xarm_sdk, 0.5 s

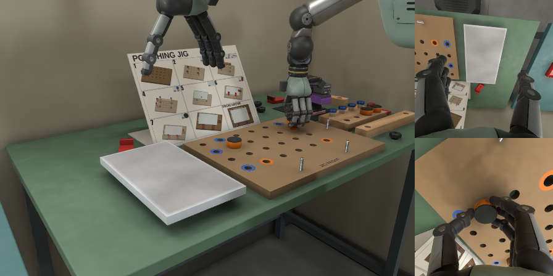R 514 -181 50, -1 0 -100, -94 34 1, 37, tips 0 -25 144, 23 19 145, 0 30 147, -23 19 145. L 379 332 300, -1 0 -100, 0 100 0, 126, tips 0 76 145, 23 -74 147, 0 -74 147, -23 -74 147. Base. Camera -186 701 405, 74 -56 -36, -60 -80 0
right.set_servo_cartesian([513.9, -181.4, 50.5, 179.7, -0.3, -110.1])
right.set_gripper_position(252)
right.move_thumb(0.0, -25.2, 144.2)
right.move_index(23.0, 18.6, 145.1)
right.move_middle(0.0, 29.9, 146.8)
right.move_ring(-23.0, 19.0, 144.8)
left.set_servo_cartesian([379.2, 332.4, 300.4, 179.9, -0.4, -179.7])
left.set_gripper_position(850)
left.move_thumb(0.0, 75.7, 144.9)
left.move_index(23.0, -74.1, 146.5)
left.move_middle(0.0, -74.1, 146.5)
left.move_ring(-23.0, -74.1, 146.5)
base.move(0.0, 0.0, 0.0)

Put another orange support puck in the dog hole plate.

right.set_servo_cartesian([514.5, -181.7, 40.1, 179.7, -0.4, -110.1])
right.set_gripper_position(151)
right.move_thumb(0.0, -7.7, 138.0)
right.move_index(23.0, 14.4, 143.4)
right.move_middle(0.0, 9.1, 141.0)
right.move_ring(-23.0, 14.7, 143.7)
left.set_servo_cartesian([379.2, 332.1, 300.4, 179.9, -0.4, -179.7])
base.move(0.2, 0.0, 0.0)
